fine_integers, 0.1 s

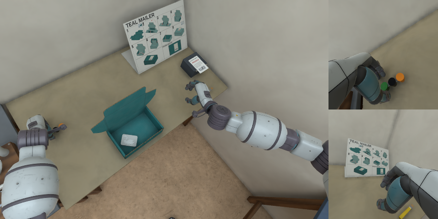R 683 -493 139, 47 0 -88, 68 -64 36, 38, tips 21 29 153, 30 87 154, 6 87 154. L 951 165 28, -1 0 -100, -100 -5 1, 48, tips 22 -24 154, 30 -93 155, 6 -93 154. Base. Camera 487 8 950, 22 -37 -90, -62 -77 16
68339,-49347,13934,25864,12214,6495,3775,2094,2881,15294,3013,8685,15439,599,8707,15418,95106,16500,2821,22745,-21579,-135,4849,2164,-2404,15350,2977,-9286,15472,562,-9300,15447,0,0,0

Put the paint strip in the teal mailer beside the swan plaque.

68304,-49333,13927,25863,12218,6498,3779,2110,2901,15290,3011,8684,15437,597,8710,15423,95088,16554,2393,22775,-21598,-123,4482,2162,-2711,15300,2979,-9065,15472,559,-9099,15447,-3,-10,1
